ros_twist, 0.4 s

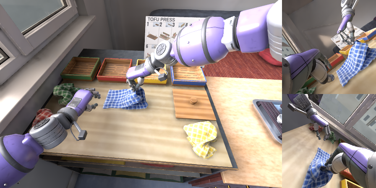R 555 30 121, 2 8 -100, 18 98 8, 0, tips 12 43 123, 21 48 125, 3 51 126, -13 47 121. L 502 201 98, 56 -14 -82, -80 19 -57, 20, tips 15 -29 124, 21 -64 125, 4 -64 125, -13 -65 122. Base. Head 0 50. Camera 173 0 539, 64 0 -77, 0 -100 0

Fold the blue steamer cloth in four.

right_twist: {linear: {x: 0.001, y: 0.026, z: 0.153}, angular: {x: 0.17, y: -0.03, z: -0.15}}
right_gripper: {position: 0.000}
right_thumb: {thumb_x: 0.000, thumb_y: 0.000, thumb_z: 0.000}
right_index: {index_x: 0.000, index_y: 0.000, index_z: 0.000}
right_middle: {middle_x: 0.000, middle_y: 0.000, middle_z: 0.000}
right_ring: {ring_x: 0.000, ring_y: 0.000, ring_z: 0.000}
left_twist: {linear: {x: 0.000, y: 0.000, z: 0.000}, angular: {x: 0.00, y: 0.00, z: 0.00}}
left_gripper: {position: 0.020}
left_thumb: {thumb_x: 0.000, thumb_y: 0.000, thumb_z: 0.000}
left_index: {index_x: 0.000, index_y: 0.000, index_z: 0.000}
left_middle: {middle_x: 0.000, middle_y: 0.000, middle_z: 0.000}
left_ring: {ring_x: 0.000, ring_y: 0.000, ring_z: 0.000}
cmd_vel: {linear: {x: 0.000, y: 0.000}, angular: {z: 0.000}}
head: {pan: 0.00, tilt: 0.00}
